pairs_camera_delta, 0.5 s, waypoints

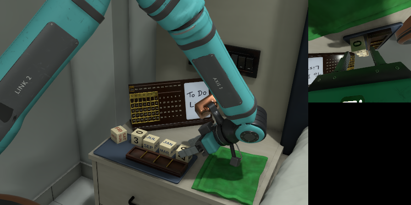R 103 138 1138, -69 36 63, -49 40 -77, 60. Camera 706, 1 -88 -47

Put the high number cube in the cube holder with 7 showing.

position x=-1 y=+9 z=+5 rotation rx=-0.1 ry=+0.0 rz=+0.1 grip=-40
